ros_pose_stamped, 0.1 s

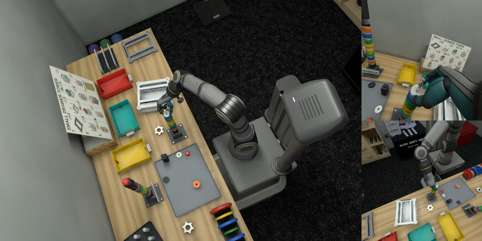R 326 -272 1045, 14 39 -91, 92 -40 -3, 14, tips 13 20 104, 13 58 105, 6 37 56. Base. Camera 290 330 2268, -1 -40 -92, -91 38 -16
pose: {position: {x: 0.3263, y: -0.2725, z: 1.0448}, orientation: {x: -0.820, y: -0.533, z: -0.168, w: 0.126}}
gripper: {position: 0.0145}
thumb: {thumb_x: 0.0130, thumb_y: 0.0204, thumb_z: 0.1043}
index: {index_x: 0.0129, index_y: 0.0578, index_z: 0.1051}
middle: {middle_x: 0.0056, middle_y: 0.0370, middle_z: 0.0562}
base: {forward: 0.0000, left: 0.0000, turn_left: 0.000}

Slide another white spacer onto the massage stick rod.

pose: {position: {x: 0.3265, y: -0.2724, z: 1.0436}, orientation: {x: -0.820, y: -0.533, z: -0.167, w: 0.126}}
gripper: {position: 0.0000}
thumb: {thumb_x: 0.0139, thumb_y: 0.0247, thumb_z: 0.1033}
index: {index_x: 0.0135, index_y: 0.0534, index_z: 0.1042}
middle: {middle_x: 0.0056, middle_y: 0.0370, middle_z: 0.0563}
base: {forward: 0.0002, left: 0.0001, turn_left: 0.000}
